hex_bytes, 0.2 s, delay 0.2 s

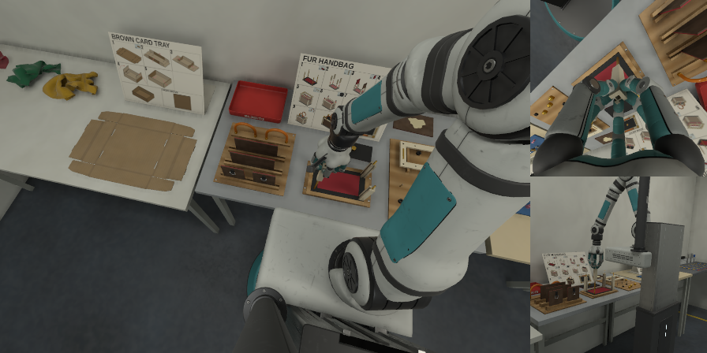R 200 722 345, 0 100 1, 23 -1 97, 18, tips 0 -17 147, 16 -5 147, 9 14 147, -10 14 147, -15 -5 146. Base. Camera 938, 0 92 39, 100 0 0

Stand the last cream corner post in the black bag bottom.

7F97FD97E800800800FB8800800800800800800800800800800800800800800800800800800
